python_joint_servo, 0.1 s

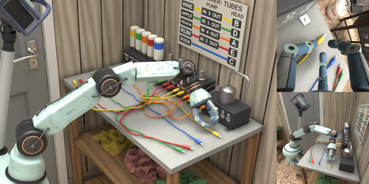R joints 17 40 42 -42 73 141, 642 -353 51, 3 -72 -69, -85 -38 36, 27, tips 0 -21 146, 19 11 147, -19 11 146. Torso joints 25. Base. Camera -453 -1343 975, 51 71 -48, 82 -58 1
arm.servo_j([0.289, 0.694, 0.733, -0.728, 1.268, 2.457])
arm.gripper.move(0.027)
arm.move_thumb(0.000, -0.021, 0.146)
arm.move_index(0.019, 0.011, 0.147)
arm.move_middle(-0.019, 0.011, 0.146)
torso.move(0.025)
base.move(0.000, 0.000, 0.000)

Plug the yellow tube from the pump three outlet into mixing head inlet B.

arm.servo_j([0.286, 0.708, 0.718, -0.738, 1.276, 2.469])
arm.move_index(0.018, 0.010, 0.147)
